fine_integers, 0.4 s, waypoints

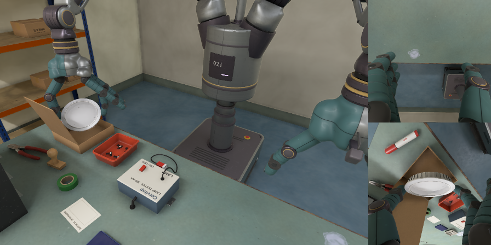R 868 -301 881, 9 10 -99, -71 70 0, 148, tips 0 -89 233, 37 164 206, 0 87 236, -37 169 202. L 823 563 935, 0 0 -100, 1 -100 0, 202, tips 0 120 232, 37 -117 235, 0 -117 235, -37 -117 235. Camera 1321 471 1347, -72 -44 -54, -53 85 2
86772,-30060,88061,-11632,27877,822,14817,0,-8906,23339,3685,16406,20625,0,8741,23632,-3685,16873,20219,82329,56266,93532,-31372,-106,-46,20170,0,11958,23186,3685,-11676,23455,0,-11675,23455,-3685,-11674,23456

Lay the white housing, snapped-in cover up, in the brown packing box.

87643,-29720,84086,-11502,27917,777,13331,0,-8072,23428,3685,16402,20631,0,7557,23734,-3685,16891,20201,82400,56225,93491,-31378,-106,-38,20170,0,11933,23203,3685,-11691,23447,0,-11691,23447,-3685,-11691,23447
